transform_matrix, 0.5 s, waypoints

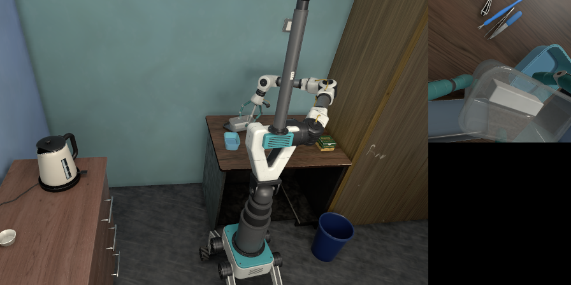R 580 -130 147, -1 25 -97, -7 97 25, 87, tips 0 -45 200, 45 28 200, -44 28 200. Base. Camera -955 642 1213, 75 -28 -60, -27 -96 10
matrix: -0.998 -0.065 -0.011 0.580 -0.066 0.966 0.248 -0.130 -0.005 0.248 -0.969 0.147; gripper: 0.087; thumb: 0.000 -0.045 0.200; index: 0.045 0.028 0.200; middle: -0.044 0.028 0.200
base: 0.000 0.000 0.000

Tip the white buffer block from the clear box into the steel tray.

matrix: -0.978 -0.207 0.040 0.667 -0.210 0.967 -0.143 -0.188 -0.009 -0.148 -0.989 0.181; gripper: 0.072; thumb: 0.000 -0.025 0.197; index: 0.024 0.015 0.198; middle: -0.025 0.015 0.198
